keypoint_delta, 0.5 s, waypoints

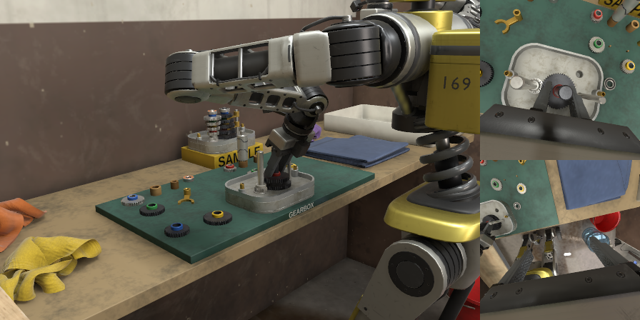R 363 89 1241, 0 100 0, 72 0 70, 110. L 76 338 1060, -35 86 36, 71 0 70, 32. Base. Camera 1228, -1 28 96, 100 3 0

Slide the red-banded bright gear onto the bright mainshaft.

R500500500 L497423502501500499501500499 B500500500
